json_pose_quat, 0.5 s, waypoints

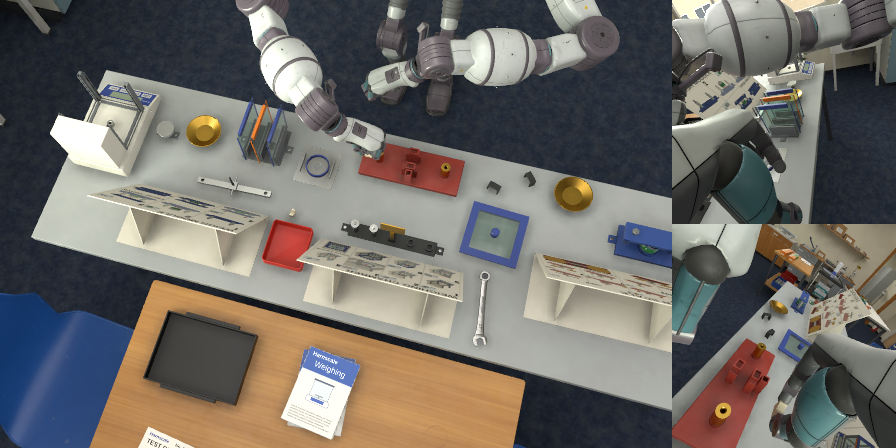R 811 16 190, -1 3 -100, 2 100 3, 5, tips 23 40 153, 24 75 155, 9 55 79. L 634 8 228, -19 -12 -98, -51 86 0, 27, tips 21 -25 153, 22 -91 155, 9 -54 92. Base. Camera 1622 269 1933, -32 -15 -94, -28 96 -6
{"right": {"position": [0.811, 0.016, 0.190], "rotation": [0.003, -0.008, -1.000, -0.017], "gripper": 0.005, "thumb": [0.023, 0.040, 0.153], "index": [0.024, 0.075, 0.155], "middle": [0.009, 0.055, 0.079]}, "left": {"position": [0.634, 0.008, 0.228], "rotation": [0.106, 0.265, -0.958, 0.031], "gripper": 0.027, "thumb": [0.021, -0.025, 0.153], "index": [0.022, -0.091, 0.155], "middle": [0.009, -0.054, 0.092]}, "base": [0.000, 0.000, 0.000]}

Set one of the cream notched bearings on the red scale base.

{"right": {"position": [0.772, 0.125, 0.128], "rotation": [-0.002, -0.028, -0.999, -0.021], "gripper": 0.000, "thumb": [0.024, 0.050, 0.150], "index": [0.026, 0.066, 0.152], "middle": [0.009, 0.056, 0.079]}, "left": {"position": [0.656, 0.107, 0.234], "rotation": [0.175, 0.527, -0.824, 0.116], "index": [0.022, -0.090, 0.155]}}
